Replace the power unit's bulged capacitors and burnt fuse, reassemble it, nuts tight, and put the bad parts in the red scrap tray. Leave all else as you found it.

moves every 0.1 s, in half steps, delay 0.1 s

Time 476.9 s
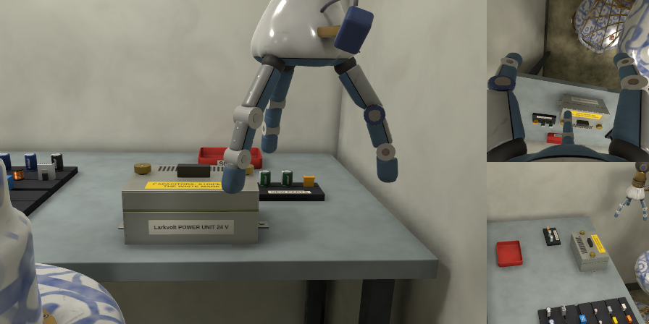C515 R512526347500600500404500527142t500418647i571541647m429541647e474438280

hold
B504502500
B512505500
B521509500
B523509500
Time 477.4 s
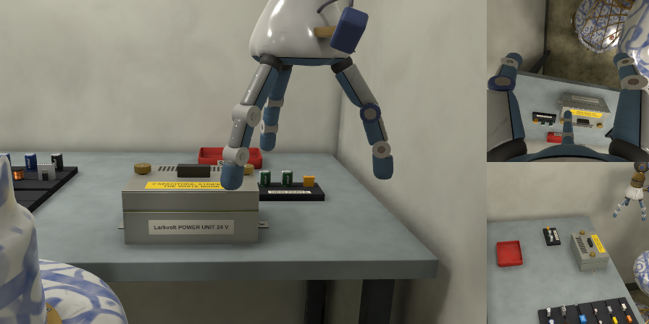C515 R511525351500600500404499527142t500418647i571541647m429541647e474438282

B516507500
hold
hold
hold
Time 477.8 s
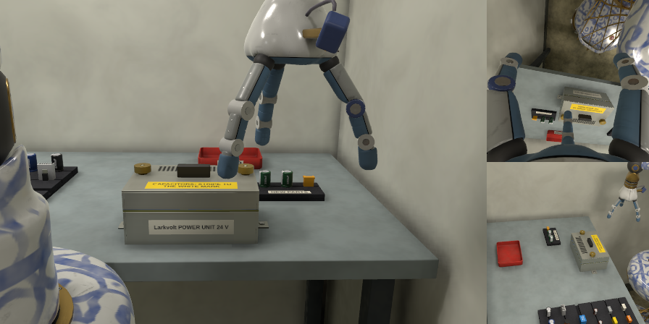C515 R510525357500600500404500527142t500418647i571541647m429541647e473438289

hold
hold
hold
R496500518500544500500t500505500i496498500m504498500
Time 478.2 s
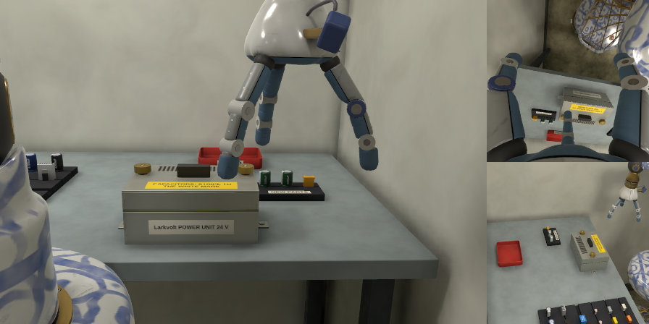C515 R510526357500600500404500527142t500418647i571541647m429541647e473438289

R493498536500590500500t500510500i491495500m509495500
R491498546500606500500t500511500i490494500m510494500
R492500543500606500500t500510500i491495500m509495500
R493500541500606500500t500507500i491495500m509495500
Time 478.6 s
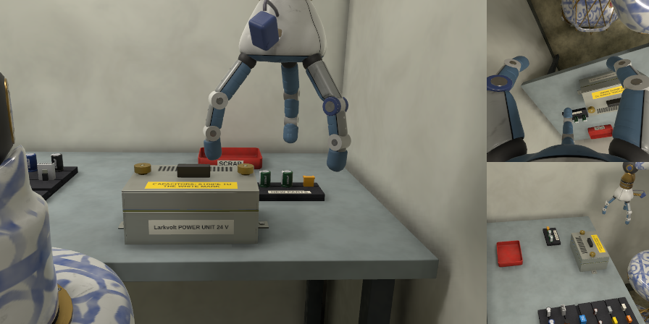C515 R509525364499600500439500579125t500429647i561535647m439535647e465431303

R494500542502606499500t500506500i491495500m509495500
R492502543502606499500t500505500i491495500m509495500
R492502543502606499500t500506500i491495500m509495500
R492500543502606499500t500507500i491494500m509494500
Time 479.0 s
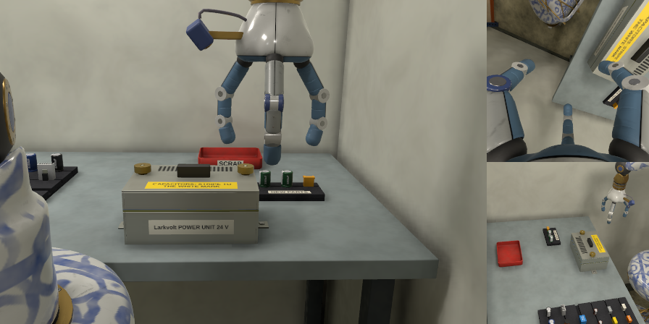C515 R507526373500600500515500599104t500437647i551529647m449529647e455427322

R491502542503606501500t500508500i491494500m509494500
R493502541501606502500t500508500i490494500m510494500e470508565
R493504541500606500500t500508500i490494500m510494500e465512572
R492504543502606499500t500508500i489494500m511494500e463516569
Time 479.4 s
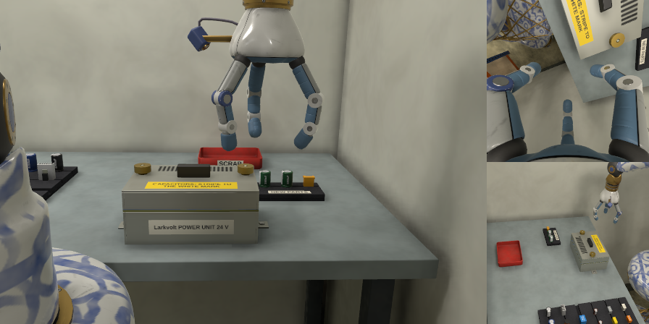C515 R506526383500600500582501557080t500447647i540523647m460522647e449428336

R491504542502606499500t500508500i489494500m511494500
R491506542502606499500t500511500i489494500m511494500
R491508542502606499500t500512499i490494499m510494499
R493508541500606500500t500513499i494497499m506497499
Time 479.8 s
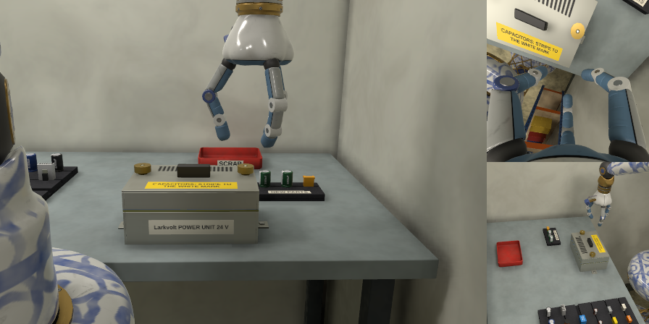C515 R504528392500600500598500479053t500458647i527515647m473515647e440433351

R493510541500606500500t500513500i496498500m504498500e461544574
R493512541502606499500i499500500m501500500e462550572
R492514539502606499500t500509497i484491494m516491494e466552567
R493518536502606499500t500502500i499499500m501499500e472554561
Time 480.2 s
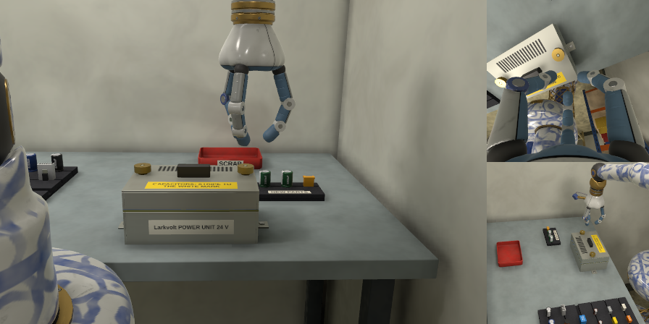C515 R502530401500600500552500415036t500473647i522513647m478513647e432443368

R494522535502606499500t500507498i493496497m507496497e477556557
R496528525502600499500t500500501i507504502m493504502e480554550
R498528517500588500500i505503502m495503502
R498518508500552500500
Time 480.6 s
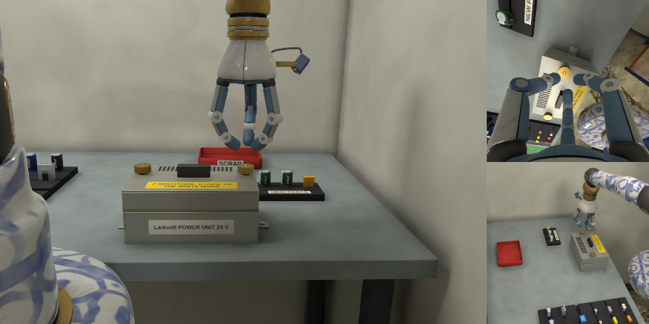C515 R501535408500600500478500403026t500477645i517510645m483510645e426455380

R499506503502518499500t500499501
hold
hold
hold
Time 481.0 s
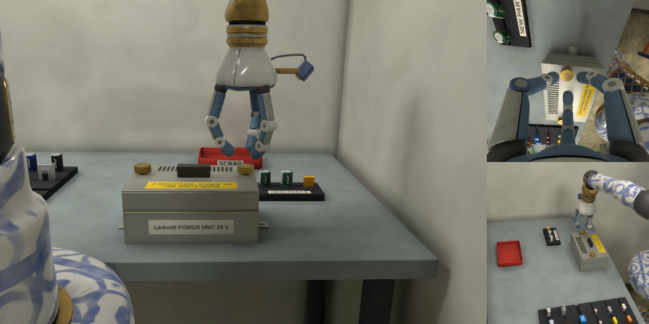C515 R501537409500600500463500407033t500476647i521512647m479512647e425458383

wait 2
R501510502
R502522503
R502528503
R500528500
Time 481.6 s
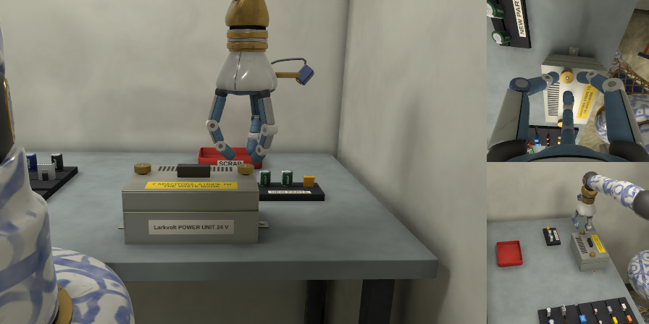C515 R501539409500600500463500407033t500476647i521512647m479512647e425459384

R500522500
R500516500
hold
hold
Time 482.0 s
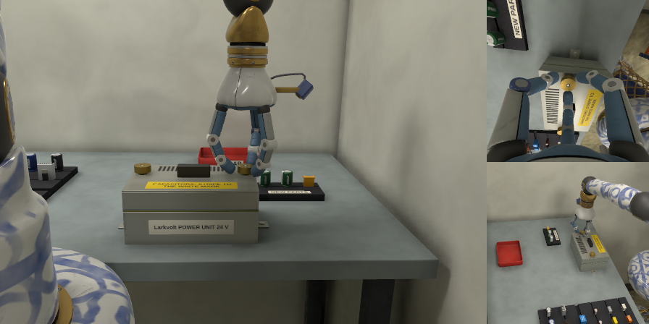C515 R501544409500600500463500407033t500476647i521512647m479512647e426461385

hold
R500500500498498501500t500503500i497498500m503499500
Rt500505500i495497500m504497500
Rt500505500m505497500
R500500500t500505500i495497500m505497500
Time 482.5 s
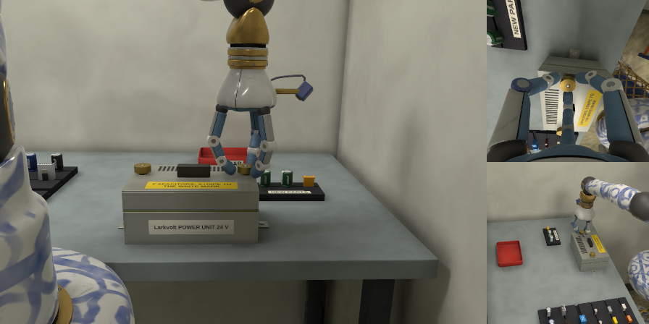C515 R501544409500600499464499407028t500478647i519511647m481511647e426461386

R500500500500496500500t500505500i495497500m502499500
R501500502500490500500t500501499i498499499m502499499
R501502502500476500500t500506497i492495495m509495495
R500502500501464502500t500511494i485490491m517491491
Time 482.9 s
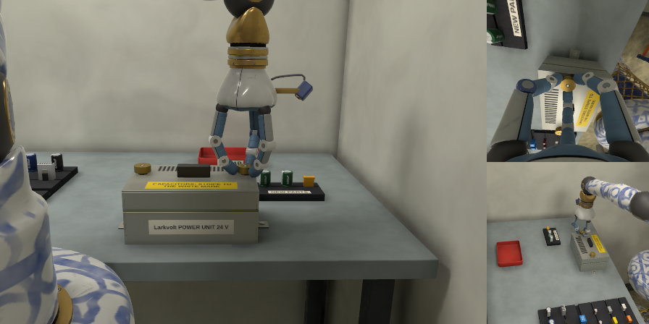C515 R501544409500600499467499406022t500482647i516510648m482510647e426460385

R500500500501448502500t500515493i481487488m521489488e509484488
R500498500500430500500t500514493
R500498500500410500500i484486489m521492489
R500498500500396500500i486485489m522494489
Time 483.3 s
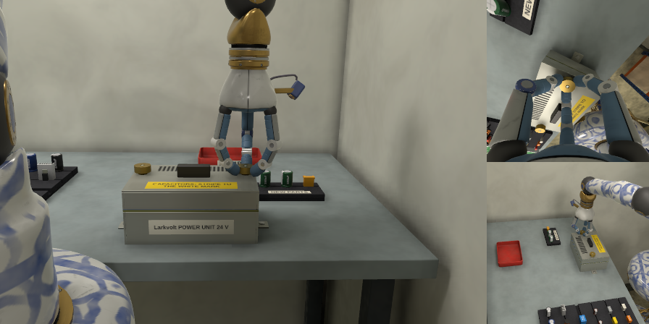C515 R501544409500600499505500400019t500483646i513511646m482506646e429457383

R500498500500390500500i486485490m522495489e524466473
R500498500500388500500
R500498500501388502500
R500498500501388502500
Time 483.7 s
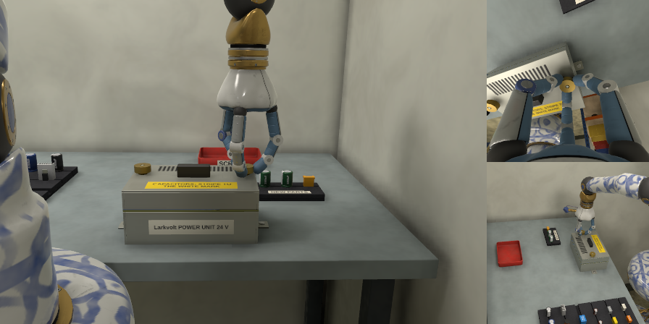C515 R501544409500600499576500435019t500483646i514510646m483508646e434449377

R502498499500390500500e527476474
R502498499500390500500
R501498502500388500500
R501498502500388500500
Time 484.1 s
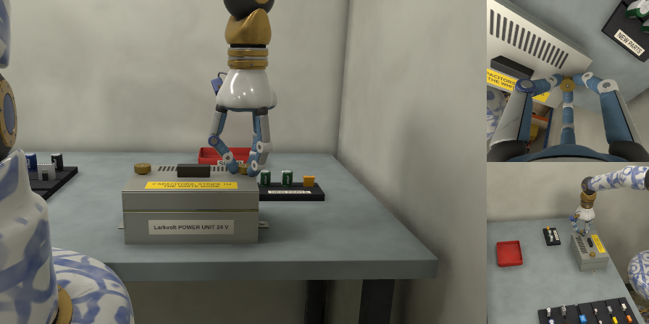C515 R501544409500600500599500514019t500482646i515508646m485509646e441443370

R501498502500390500500m517491490
R501498502500390500500e525488484
R502498499498388501500
R502498499498388501500
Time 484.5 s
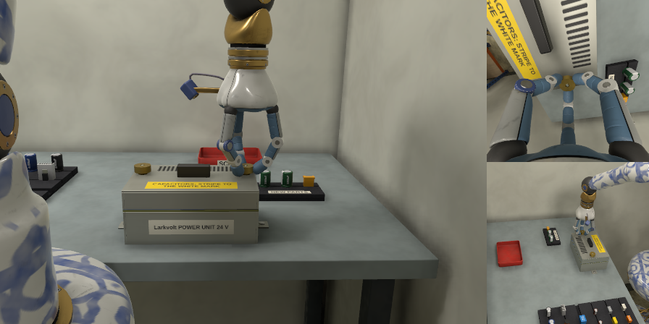C515 R501544409500600500555500583019t500482646i516508646m486509646e447439365

R502498499501390502500
R502498499501390502500
R502500499500390500500t500515493i481489489m515490491e516496488
R502500499500390500500
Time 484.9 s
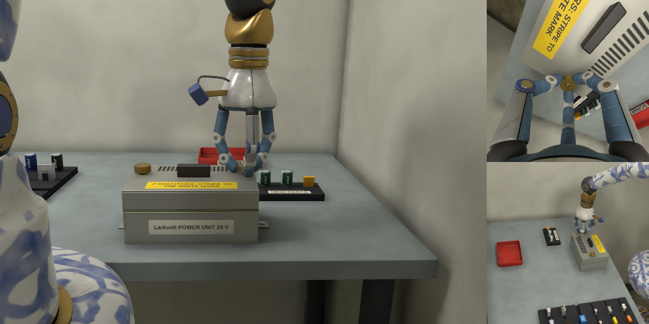C515 R501544409499600500474500597019t500482646i516508646m487510646e453437361

R502498499500390500500
R503498501500388500500
R503500501500388500500
R503500501500398500500
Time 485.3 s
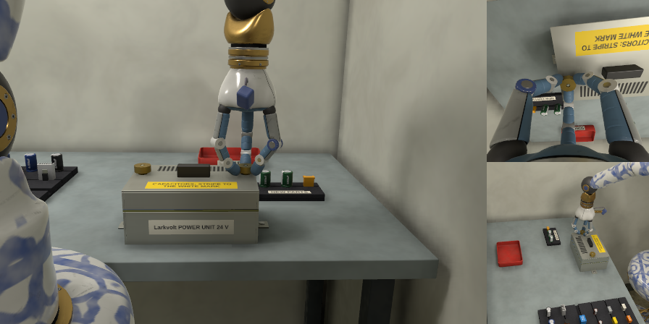C515 R501544409500600500411500545019t500483646i516509646m486510646e457436358

R503498501500436500500m515488491
hold
hold
hold
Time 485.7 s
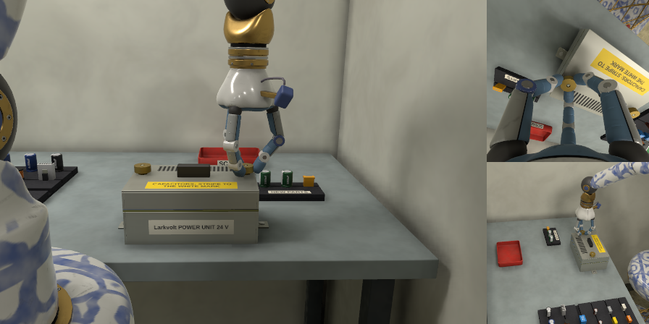C515 R501544409500600500400500496019t500483646i516510647m486510646e459436357

R500500500500500500500
hold
Ri481486488m515487490
hold
R500500500500500500500
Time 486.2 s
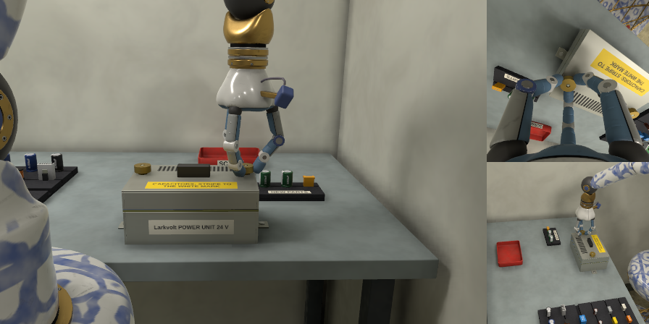C515 R501544409500600500400500496019t500483646i516509647m486509646e459436357

hold
hold
hold
R503500501500506500500t500510495i487490492m511491493
R503500501500518500500t500503499i496497498m503497498
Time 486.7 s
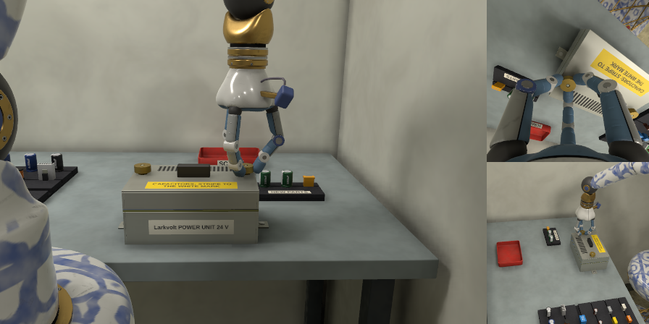C515 R501544409500600500400500495019t500483646i516509646m485509646e459436357

R503498501500556500500t500499500i501500500m499500500
R503496501500596500500t500498500i501501500m499500500
R502496499500614500500t500498500m498500500
R499498498500618500500t500497500i500501500m498500500
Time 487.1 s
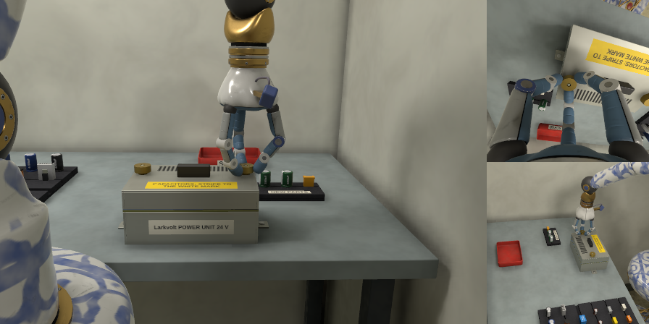C515 R501544409500600500406500534023t500482646i519510647m484511647e458436357

R498500501500616500500t500496500i502502499m497501500
R500500500500614500500t500497500m497501500e478506517
R500500500500614500500
R500500500500616500500t500499500m498501500
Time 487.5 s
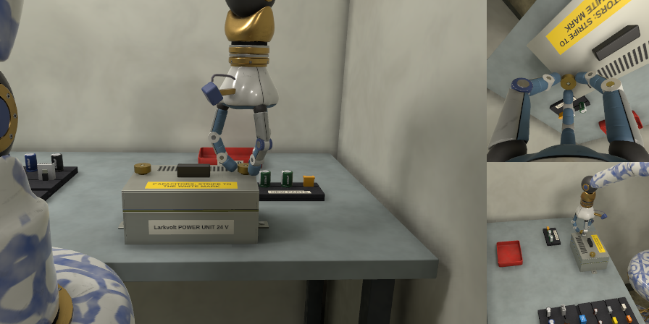C515 R501543409500600500466500594029t500478646i520511646m482511646e454437360

R500500500500616500500
R500500500500614500500t500499500
R500500500500614500500m499500500e472512520
R500498500500614500500
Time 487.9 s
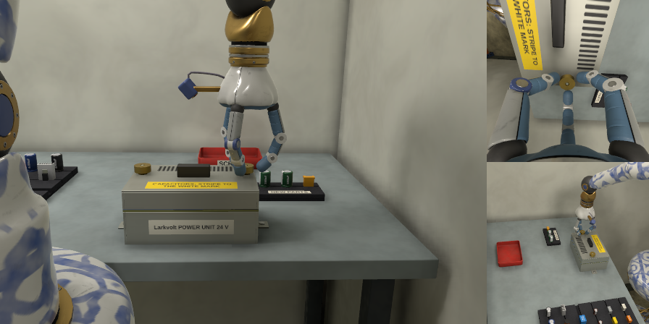C515 R501543409500600500550500586031t500477646i521512646m480512646e449438363

R499500498500614500500
R499500498499614498500
R500500500499614498500e467520527
R500500500500614500500
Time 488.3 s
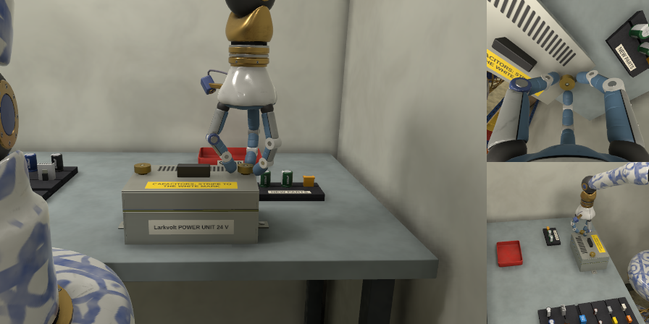C515 R501543409500600500599500517032t500476646i521512646m479512647e443441368

R500500500500614500500
R500500500500614500500e465528531
R500500500500614500500
R500500500499614498500
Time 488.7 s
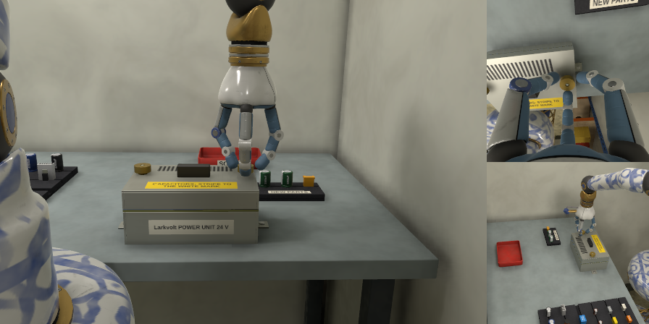C515 R501543409499600500577500436032t500476646i521512646m479512647e436447375

R500502500499614498500
R500502500502614499500e470540533
R499502498502616499500
R499504498500608500500
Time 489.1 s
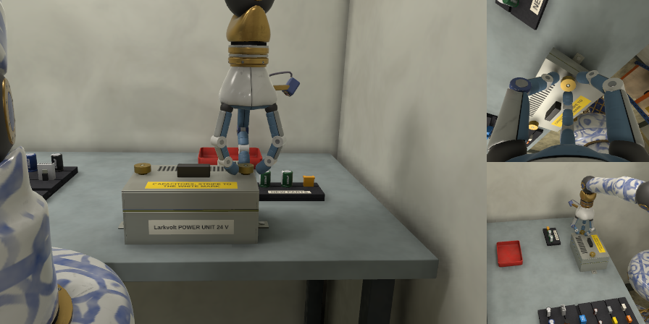C515 R501544409500600500500500400032t500476646i521512646m479512647e430455381

R500504500500566500500
hold
hold
hold
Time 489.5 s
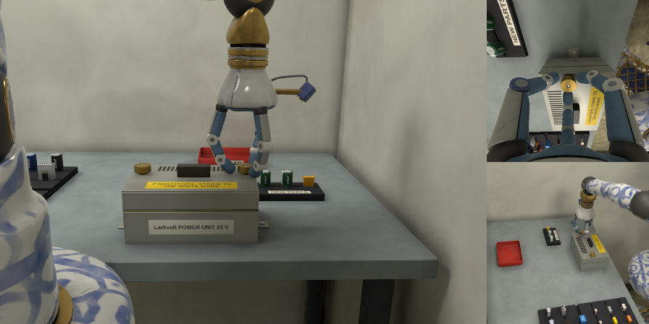C515 R501544409500600500451500413032t500476646i521512646m479512647e426460385

R500498500498500501500t500502500i498499500m502499500
Rt500504500i496498500m504498500
R500500500500496500500t500504500
R500500500500486500500t500504500i496498500m504498500
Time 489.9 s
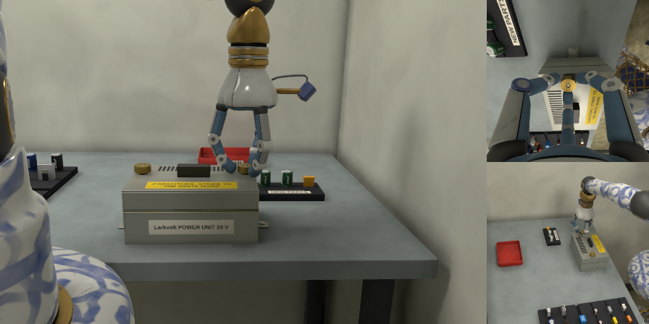C515 R501544409500600500451499413027t500479646i519511646m481511647e427460385

R500500500500448500500t500504500i496498500m504497500
R502500499500408500500t500505500i496498500m504497500
R502500499500390500500t500505500i501500500m501500500e522464474
R502500499500386500500t500503498i496496497m507499497
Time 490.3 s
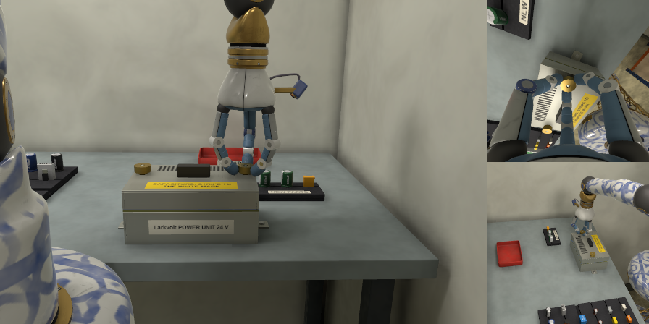C515 R501544409500600500498500400022t500482647i516510647m482508647e429456382

R502500499500386500500t500507495i490493494m514496493
R502500499501384502500t500512494i484489491m520493490
R502498499500384500500t500512494e530472472
R503498501500386500500i485491492
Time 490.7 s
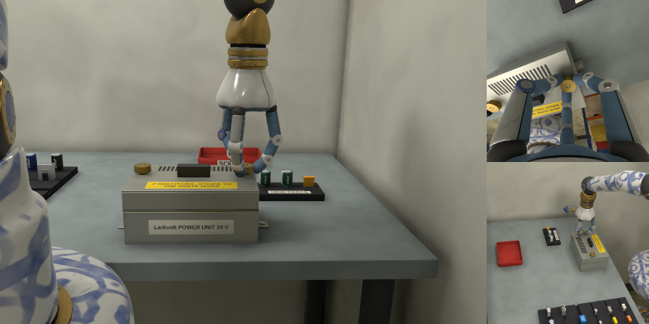C515 R501544409499600500575500434019t500483646i515509646m483507646e435448376

R503498501500386500500t500512494
R503498501500384500500
R503498501500384500500i485492492
R503498501501386502500e529486479
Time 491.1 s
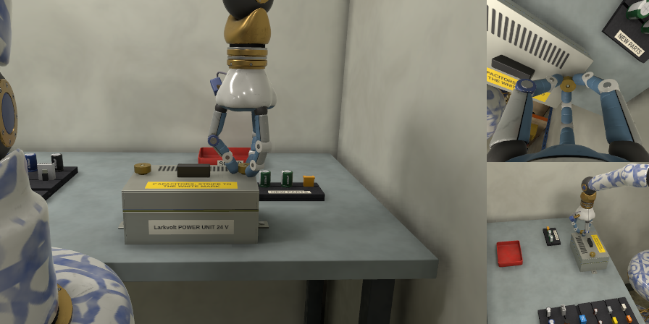C515 R501544409500600500599500515019t500483646i515509646m483507646e442442369

R503498501501386502500
R504498503500386500500
R504498503500386500500
R503498501500384500500
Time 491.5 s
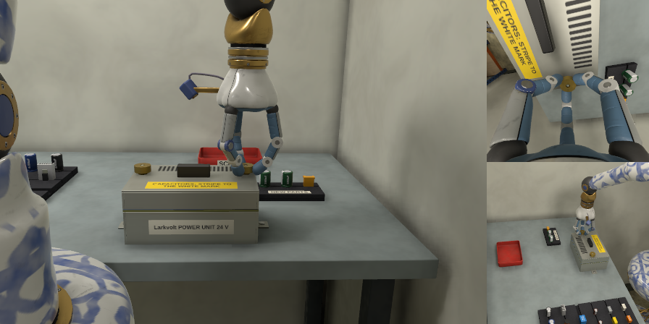C515 R501544409500600500552500585019t500483646i516508646m484507646e448439364

R503498501500384500500
R501498502500386500500t500513494i483493492m517495492
R501498502500386500500e516496491
R501498502500386500500
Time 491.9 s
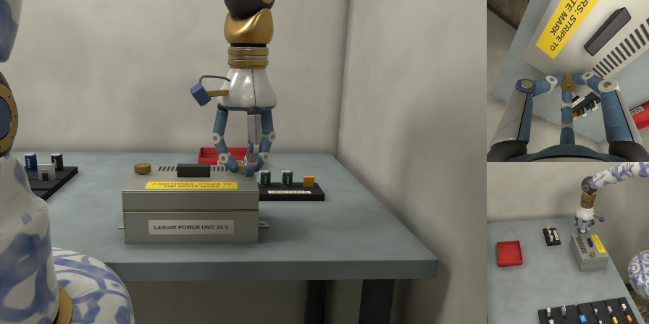C515 R501544409500600500468500595019t500483646i516509646m484507646e454437360

R501498502500384500500
R501498502498384501500
R501498502498386501500
R500498500500394500500
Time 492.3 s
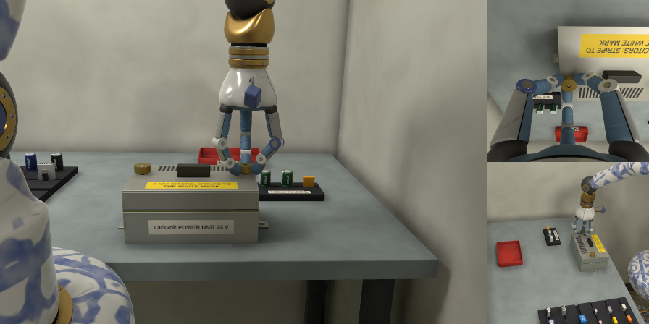C515 R501544409500600499407500536019t500484646i516510647m485508646e457436358

R500498500500434500500
R500500500500476500500t500511495i482491490m518493491
Rt500509496i485492492m516495492
Rt500507497i488494494m513496494
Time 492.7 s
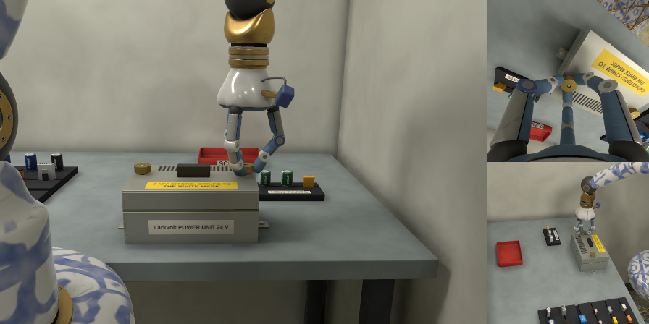C515 R501544409500600499400500496019t500484646i516510647m484508647e460436356

Rt500505498i491495496m510497496
R500498500500504500500t500502499i496498499m504499499
R500498500500514500500t500500499i500501500m499500500
R500498500500554500500t500499500i501501500m499500500
R500496500500594500500t500498500m499500500e483502510
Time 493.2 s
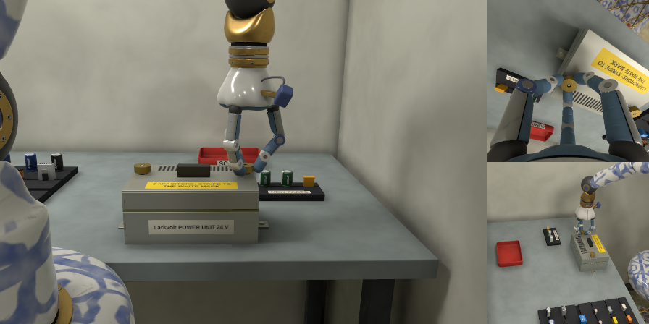C515 R501544409500600499400500501021t500483646i517510647m484509647e460436356

R500496500502610499500t500498500i501501500m498501500
R500498500502614499500t500496499i503502499m496502499
R500498500500614500500
R500500500500614500500t500498500i501501500
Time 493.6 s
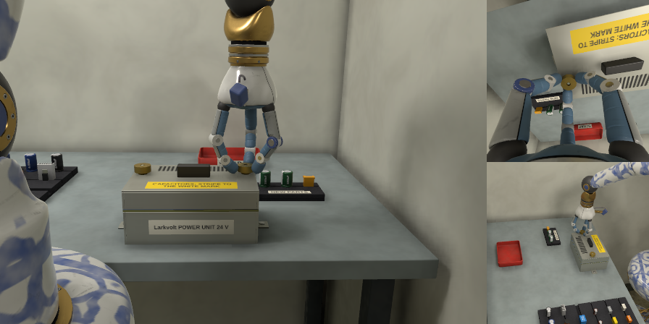C515 R501543409500600500429500571026t500480646i519511647m482510647e456436358

R500500500500614500500t500498501m499501500e478506517
R500500500500614500500
R500500500500614500500
R499500498500616500500
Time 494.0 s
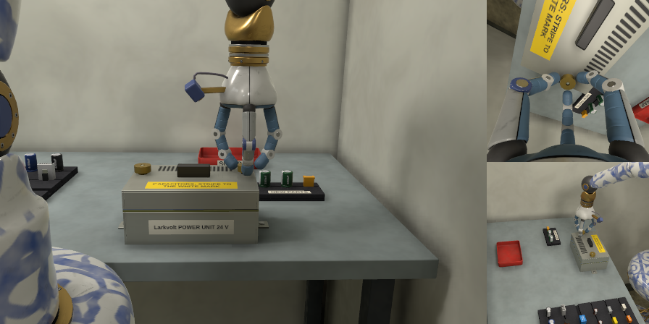C515 R501543409500600500508500600031t500477646i521512647m479511646e452437361

R500500500500616500500e472512520
R500498500500614500500
R500498500500614500500
R500500500500614500500
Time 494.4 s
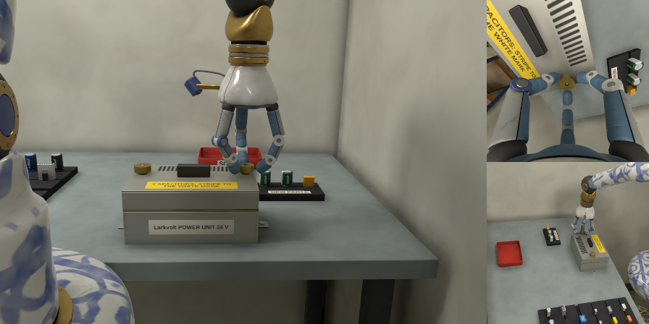C515 R501543409500600500582500558031t500477646i520512647m479511646e446440365

R500502500500614500500e467518527
R500500500499614498500
R500500500499614498500
R500500500500614500500
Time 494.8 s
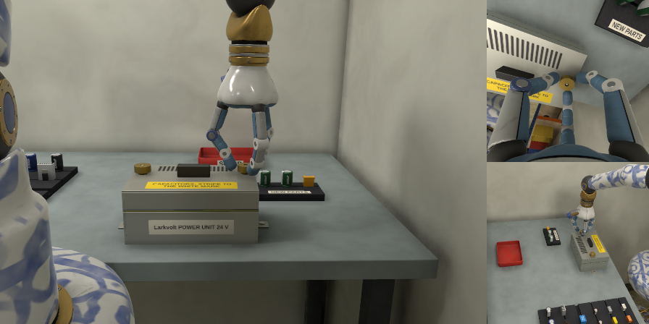C515 R501543409500600500597500475031t500477646i520512647m479511646e440444371

R499500498502614499500e468530529
R500500500502614499500
R498500501500612500500
R500502500500612500500
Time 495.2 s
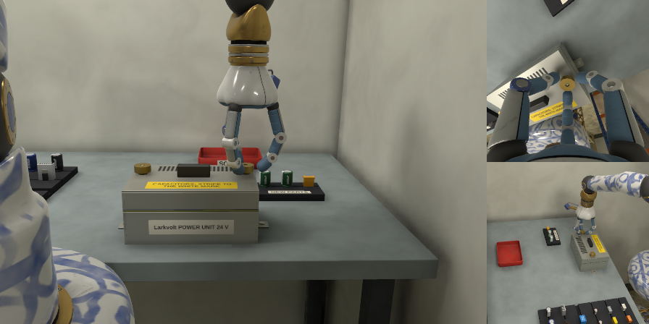C515 R501543409500600500543500410031t500477646i520512647m479511646e433450377

R500504500499614498500e471544534
R499504498500606500500
R500502500500566500500
R500500500500524500500
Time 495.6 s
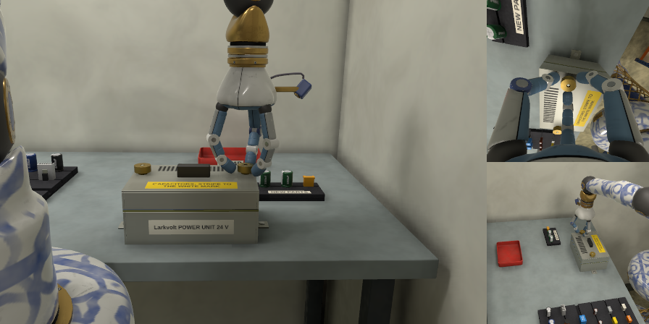C515 R501544409500600500462500408031t500477646i520512647m479511646e427458384

R500500500
hold
Rt500502500i497498499m502499500
Rt500505500i495497499m504498500
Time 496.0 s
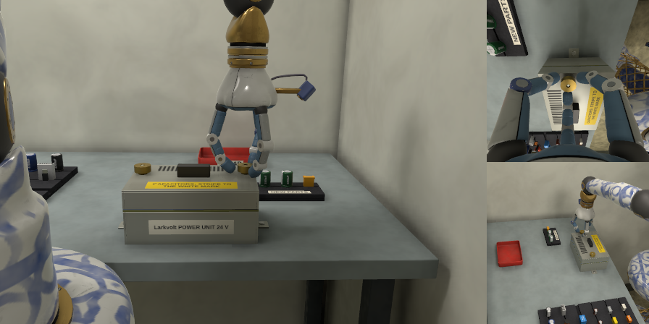C515 R501544409500600500452500412031t500477646i520512647m479511646e427459384

R500500500498498501500i495497500
R500500500498496501500t500505500i496497500m504498500
R500500500500488500500t500505500i501500500m504498500
R500498500500448500500t500501500i498498499m501500500
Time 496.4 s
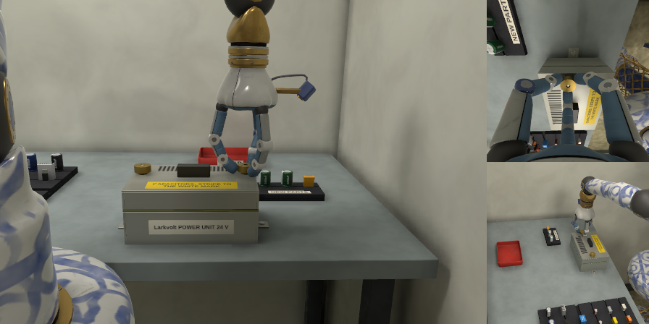C515 R501544409500600499454499411023t500482647i517510647m483510647e427459385

R502500499500406500500t500504498i492494496m507497497e520470478
R502500499501390502500t500509495i486492493m512494493
R499498498501386502500t500513493i484491491m517491490
R500498500500384500500i485492492m517492491
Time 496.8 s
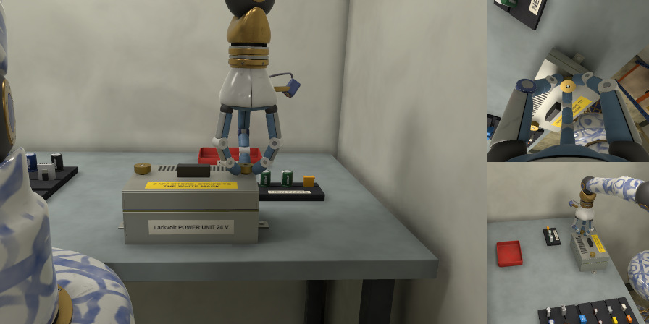C515 R501544409499600500521500402020t500483646i515508646m483509646e431453380

R501498497500384500500e527468471
R502498499500386500500
R502498499500386500500i485494492
R502498499501386502500
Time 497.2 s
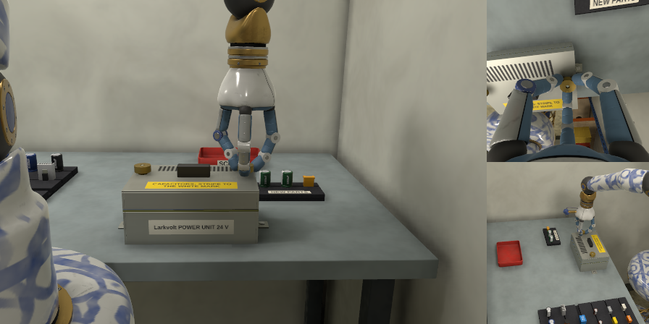C515 R501544409500600500588500453019t500483646i515508646m483508646e437446374

R503498498501386502500e529480474
R503498498500384500500
R503498498500386500500
R503498498500386500500
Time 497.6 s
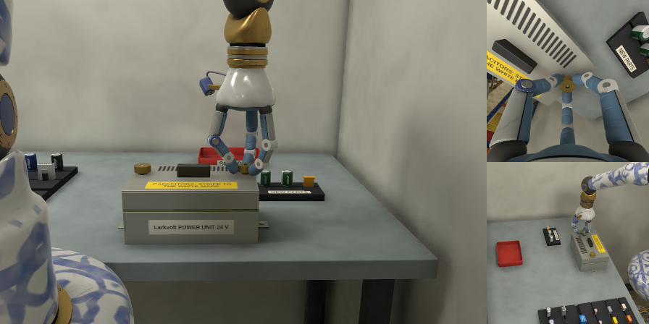C515 R501544409500600500592500538019t500482646i515508646m483508646e444441368

R504498500500386500500
R504498500500386500500
R504498500500386500500
R504498500500384500500i485495493m515492492e519494489
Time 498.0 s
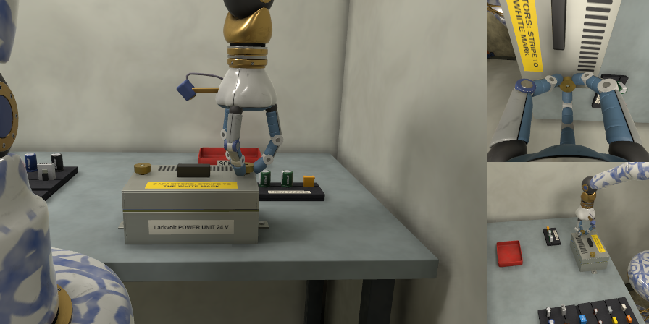C515 R500544409500600500531500595019t500482646i515507646m484508646e450438362

R505498502500384500500
R504498503500386500500
R504498503500386500500
R504498503500386500500
